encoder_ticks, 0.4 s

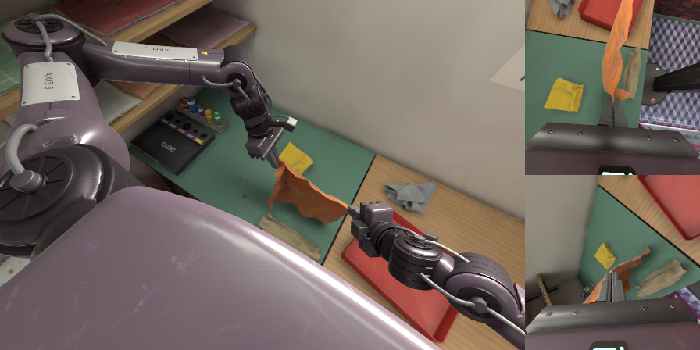R joints 52 59 -85 133 -26 -43 -6, 409 -42 284, 53 46 -71, -54 -46 -70, 1. L joints 92 70 -105 117 -60 9 -127, 416 205 289, 3 -38 -92, -100 -9 0, 2. Torso joints 913. Base. Head 35 59. Camera 111 39 808, 42 29 -86, 57 -82 0
2644,2720,1084,3565,1749,1556,1981,1,3097,2839,857,3382,1360,2148,599,2,913,0,0,2048,2444,2724

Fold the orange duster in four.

2636,2701,1076,3557,1707,1548,1997,0,3064,2866,842,3393,1391,2131,566,3,913,0,0,2048,2444,2724
